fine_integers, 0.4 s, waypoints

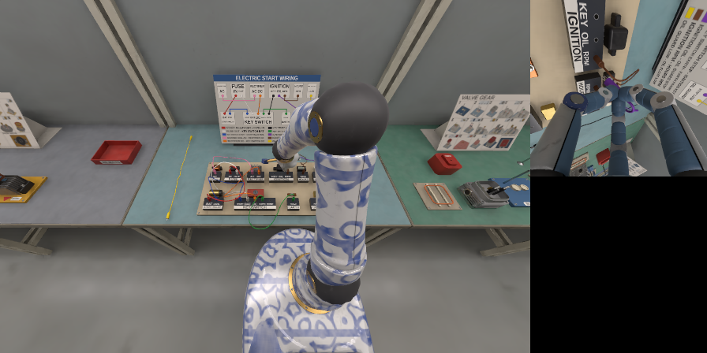R 530 43 149, 51 -20 -84, 76 -35 54, 0, tips 0 -8 147, 6 4 144, -8 4 145. Base. Head 0 55. Camera 12 151 769, 57 0 -82, 0 -100 0
52952,4278,14860,22185,14317,4581,37,0,-830,14672,619,388,14375,-785,432,14462,0,0,0,-2,9603

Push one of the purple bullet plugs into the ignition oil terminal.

52747,7965,11871,21773,15302,4311,0,0,-683,14572,-776,-15,13477,256,297,13944,-1,-5,0,-4,9603
